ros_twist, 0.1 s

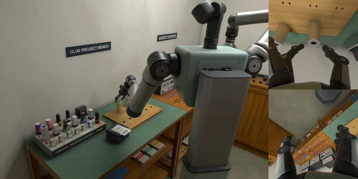R 416 -339 500, 0 0 -100, 0 100 0, 126, tips 0 -75 145, 23 74 147, 0 74 147, -23 74 147. L 632 387 135, 38 33 -87, -66 75 0, 53, tips 0 36 145, 23 -102 129, 0 -34 147, -23 -101 131. Base. Camera -843 501 845, 91 -14 -38, -14 -99 4

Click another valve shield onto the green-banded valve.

right_twist: {linear: {x: 0.000, y: 0.000, z: 0.000}, angular: {x: 0.00, y: 0.00, z: 0.00}}
right_gripper: {position: 0.126}
right_thumb: {thumb_x: 0.000, thumb_y: 0.000, thumb_z: 0.000}
right_index: {index_x: 0.000, index_y: 0.000, index_z: 0.000}
right_middle: {middle_x: 0.000, middle_y: 0.000, middle_z: 0.000}
right_ring: {ring_x: 0.000, ring_y: 0.000, ring_z: 0.000}
left_twist: {linear: {x: -0.002, y: -0.001, z: -0.050}, angular: {x: 0.00, y: 0.00, z: 0.00}}
left_gripper: {position: 0.053}
left_thumb: {thumb_x: 0.000, thumb_y: 0.000, thumb_z: 0.000}
left_index: {index_x: 0.000, index_y: 0.000, index_z: 0.000}
left_middle: {middle_x: 0.000, middle_y: 0.000, middle_z: 0.000}
left_ring: {ring_x: 0.000, ring_y: 0.000, ring_z: 0.000}
cmd_vel: {linear: {x: 0.000, y: 0.000}, angular: {z: 0.00}}
